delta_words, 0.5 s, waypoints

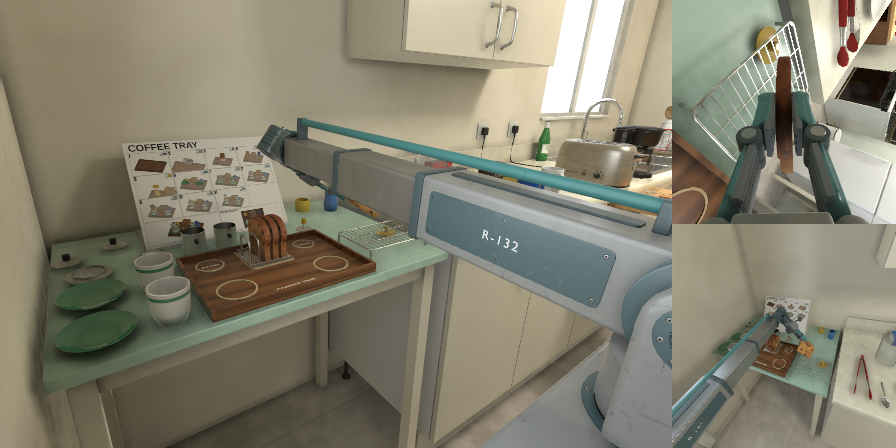R 21 252 1009, 75 60 29, 59 -80 13, 12. Base. Camera 398, 0 33 95, 100 -1 0

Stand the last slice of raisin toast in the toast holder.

R left 74 up 90 near 65 tipaway 20 ccw 21 tipleft 27 close 2 B500500500
